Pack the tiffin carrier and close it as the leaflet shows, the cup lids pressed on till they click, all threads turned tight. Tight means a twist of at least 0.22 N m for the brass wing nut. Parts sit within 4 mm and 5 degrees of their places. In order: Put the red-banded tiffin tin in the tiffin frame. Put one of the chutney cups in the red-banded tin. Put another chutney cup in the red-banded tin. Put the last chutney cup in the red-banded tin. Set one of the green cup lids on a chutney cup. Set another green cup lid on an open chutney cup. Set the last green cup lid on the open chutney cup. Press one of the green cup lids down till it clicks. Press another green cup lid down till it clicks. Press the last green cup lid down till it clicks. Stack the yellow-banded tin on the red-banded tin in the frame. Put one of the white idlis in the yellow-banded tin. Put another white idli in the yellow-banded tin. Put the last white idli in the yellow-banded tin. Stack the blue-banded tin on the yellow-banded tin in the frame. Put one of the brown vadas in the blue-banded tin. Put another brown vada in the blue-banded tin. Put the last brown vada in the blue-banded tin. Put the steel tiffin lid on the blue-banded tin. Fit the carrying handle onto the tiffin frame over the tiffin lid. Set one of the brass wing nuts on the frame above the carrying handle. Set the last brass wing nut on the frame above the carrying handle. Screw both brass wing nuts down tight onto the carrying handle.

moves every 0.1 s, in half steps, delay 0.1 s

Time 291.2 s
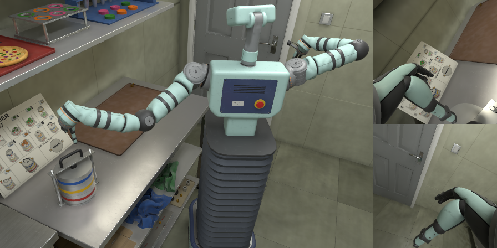C535 R666677676474594522564499577080t513490603i518589604m503590605e699622588 L385691505495600506565507425061t513511603i513411604m505463562e461674513

B539498448
B530498459
B517499476
B508501488
B511504484
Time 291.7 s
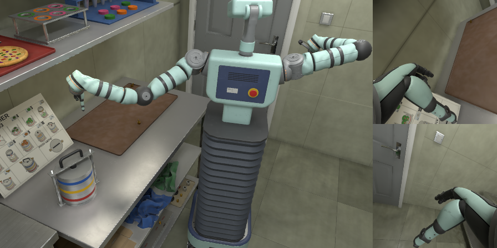C535 R687679680478594525576501565080t513490603i518589604m503590605e703622582 L380690560496600505551506414061t513511603i513411604m505463562e456673551

B523507468
B535510453
B542512444
B543513443
B538511449
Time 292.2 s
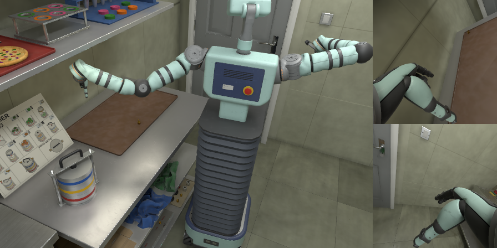C535 R697678676482594529584500554080t513490603i518589604m503590605e701622581 L377691599497600506539507408061t513511603i513411604m505463562e452674583

B527508462
B514504480
hold
hold
hold
